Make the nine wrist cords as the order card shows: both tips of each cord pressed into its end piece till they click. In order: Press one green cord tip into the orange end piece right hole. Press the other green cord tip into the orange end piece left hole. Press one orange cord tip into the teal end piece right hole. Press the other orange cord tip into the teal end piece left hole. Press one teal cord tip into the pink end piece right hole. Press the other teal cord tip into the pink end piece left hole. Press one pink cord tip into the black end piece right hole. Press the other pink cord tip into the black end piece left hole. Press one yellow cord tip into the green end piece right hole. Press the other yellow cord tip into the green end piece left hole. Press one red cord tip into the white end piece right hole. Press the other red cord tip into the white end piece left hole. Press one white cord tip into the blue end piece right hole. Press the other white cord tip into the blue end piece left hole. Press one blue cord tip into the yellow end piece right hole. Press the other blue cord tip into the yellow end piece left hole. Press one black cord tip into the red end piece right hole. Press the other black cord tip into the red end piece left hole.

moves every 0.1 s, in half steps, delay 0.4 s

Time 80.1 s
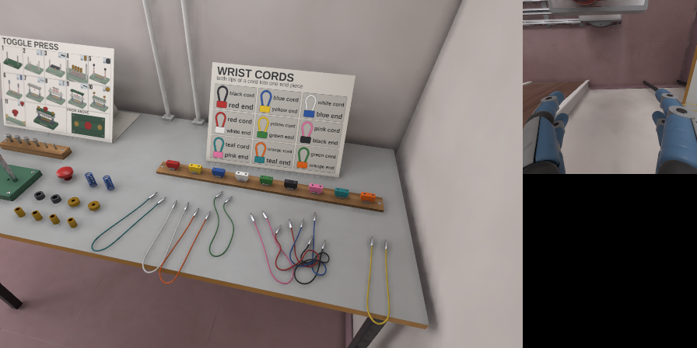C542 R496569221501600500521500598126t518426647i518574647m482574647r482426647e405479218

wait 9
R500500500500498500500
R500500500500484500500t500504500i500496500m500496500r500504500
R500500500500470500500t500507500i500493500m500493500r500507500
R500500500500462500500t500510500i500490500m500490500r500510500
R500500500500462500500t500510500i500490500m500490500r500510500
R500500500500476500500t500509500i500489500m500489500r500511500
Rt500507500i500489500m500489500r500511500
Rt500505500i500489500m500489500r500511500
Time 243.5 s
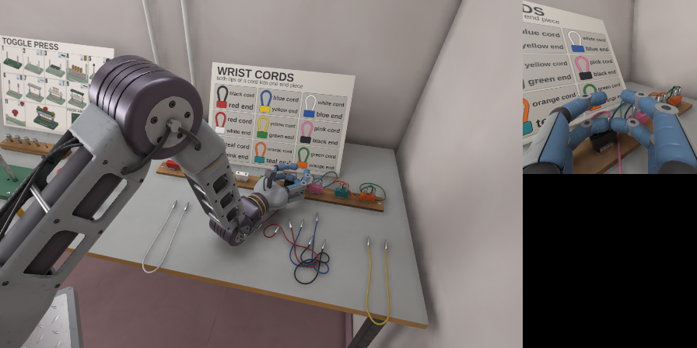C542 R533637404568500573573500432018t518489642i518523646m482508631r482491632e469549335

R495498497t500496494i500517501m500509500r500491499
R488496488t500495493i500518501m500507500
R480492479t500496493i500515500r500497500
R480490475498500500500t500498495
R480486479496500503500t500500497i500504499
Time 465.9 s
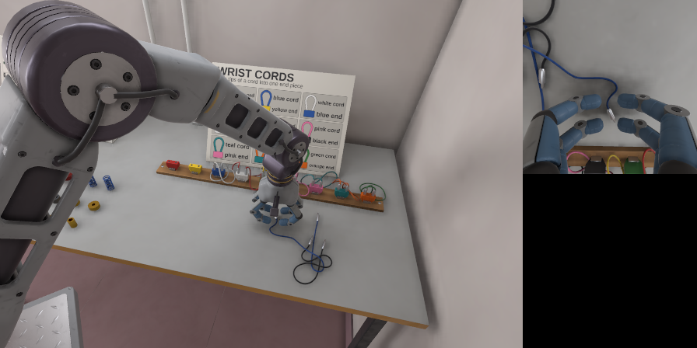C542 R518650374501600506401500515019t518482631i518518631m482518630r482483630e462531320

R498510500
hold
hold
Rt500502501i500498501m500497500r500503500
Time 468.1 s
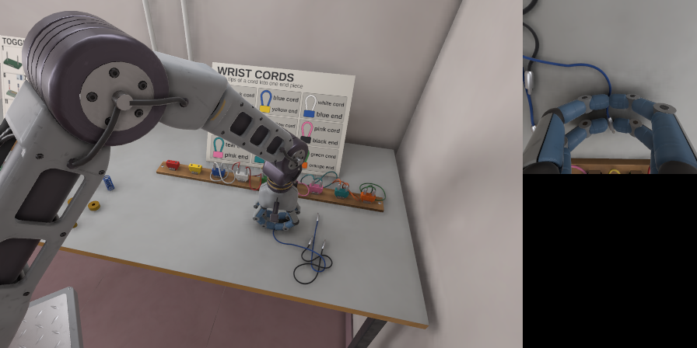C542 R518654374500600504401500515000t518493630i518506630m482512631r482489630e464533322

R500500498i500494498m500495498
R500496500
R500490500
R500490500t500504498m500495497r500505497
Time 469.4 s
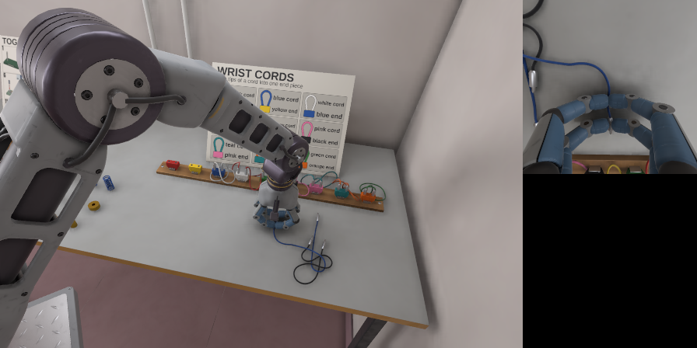C542 R518653374500600505401500515000t518492630i518505630m482509630r482491630e463532321

R502468500t500511492i500483488m500484490r500516490
R500468500t500512492m500483490r500517489
R500466500i500482487m500482489r500518488
R500466500t500513491i500481486m500482488
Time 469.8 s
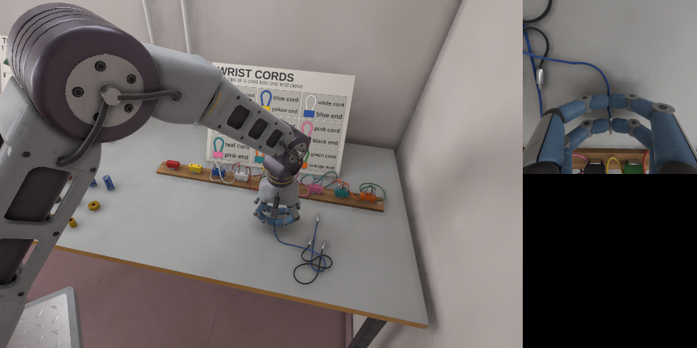C542 R518649374500600505401500515000t518493630i518505630m482509630r482491630e462531320

R502464500i500480485m500481487r500520487
R500466500t500514490m500480487r500520486
R500466500i500479484m500479486r500521485
R500468502t500515489i500478483m500479485r500522484
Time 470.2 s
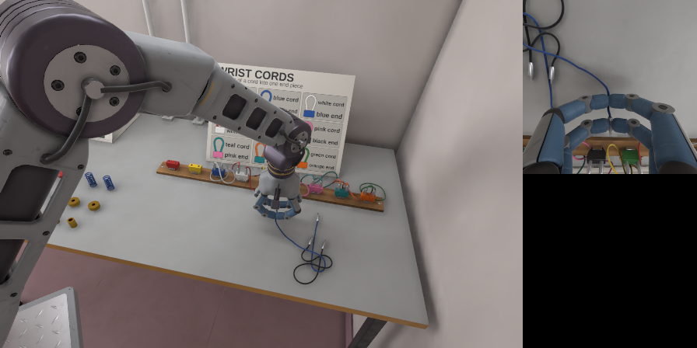C542 R518643374500600505401500515000t518493631i518505631m482509630r482491630e460529318

R500470500i500477482m500478484
R500472500t500516488r500523483
R500476500i500476481m500477483r500524482
R500480500t500517487i500475480m500476482
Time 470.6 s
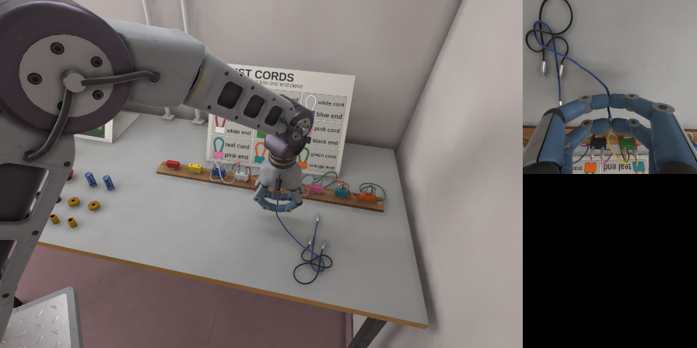C542 R518636374500600505401500515000t518493631i518505631m482509630r482491630e458526316

R500484500t500517486i500475479r500525481
R500488500t500518485i500474478m500475480r500526480
Rm500474480r500526479
Rt500519485i500473477r500527479
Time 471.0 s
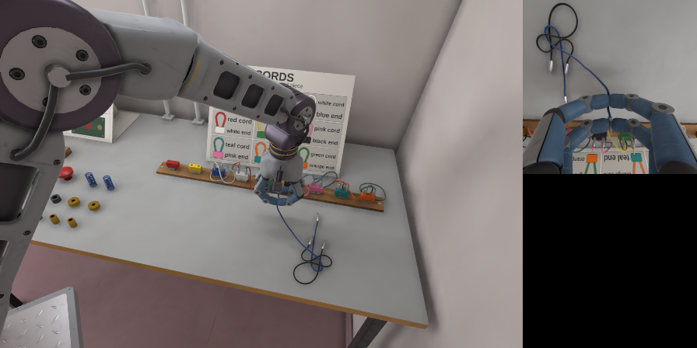C542 R518630374500600505401500515000t518493631i518505631m482509630r482491630e456524315

Rt500519484i500473476m500473479r500527478
Rt500520484i500472475m500472478r500528477
Rt500520483i500471474m500472477r500529476
Rt500521482m500471476r500529475
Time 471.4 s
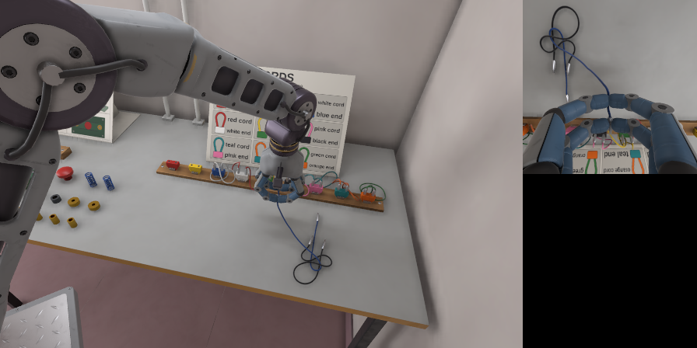C542 R518628374500600505401500515000t518493631i518505631m482509630r482491631e456524314

Rt500518496i500487498
Rt500500509i500508507
Rt500495508i500509507
Rt500492505i500510506
Ri500509506
Ri500507505
Ri500506504
Ri500506504
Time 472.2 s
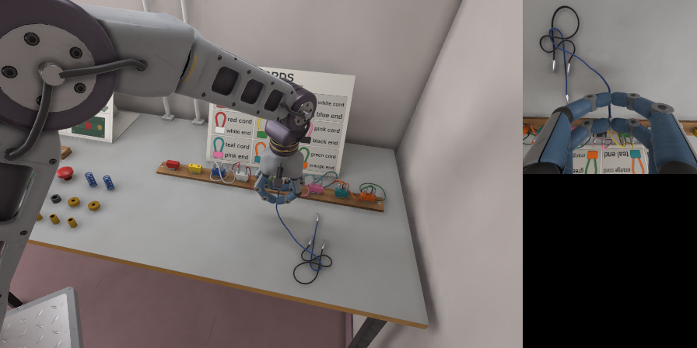C542 R518628374500600505401500515000t518495639i518510637m482509630r482491631e456524314

hold
hold
hold
hold
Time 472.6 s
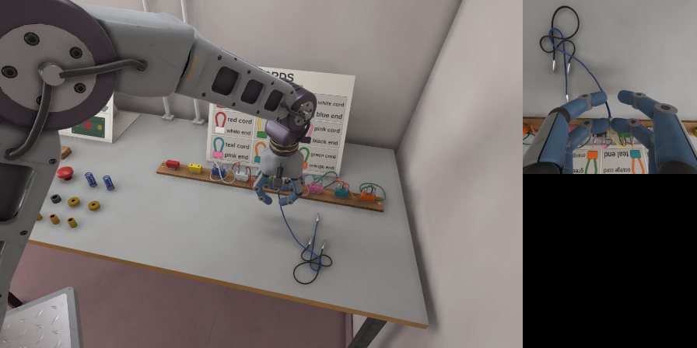C542 R518628374500600505401500515015t518489641i518520644m482509630r482491631e456524314

hold
hold
hold
hold
